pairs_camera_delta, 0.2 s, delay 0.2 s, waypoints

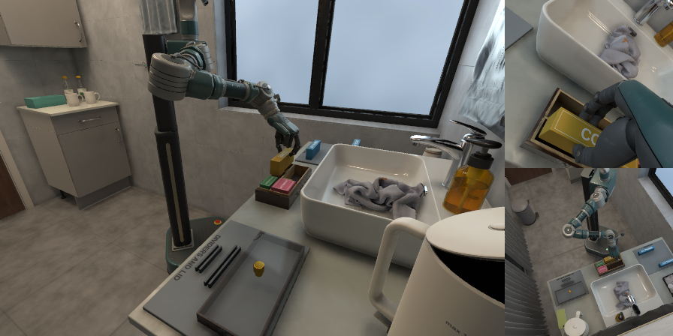R 126 -62 881, 0 90 43, 86 21 -46, 29, tips 15 22 125, 24 66 126, 6 67 125, -10 38 59, -21 40 54. Base. Camera 426, 0 -91 -42

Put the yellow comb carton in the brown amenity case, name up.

position x=+0 y=+9 z=+4 rotation rx=+0.2 ry=+0.1 rz=-0.1 grip=-14 thumb thumb_x=+1 thumb_y=+11 thumb_z=-3 index index_x=-1 index_y=-5 index_z=-1 middle middle_x=+0 middle_y=-5 middle_z=-2 ring ring_x=+0 ring_y=+0 ring_z=+0 little little_x=+0 little_y=+0 little_z=+0 | base forward=+0 left=+0 turn_left=+0.0
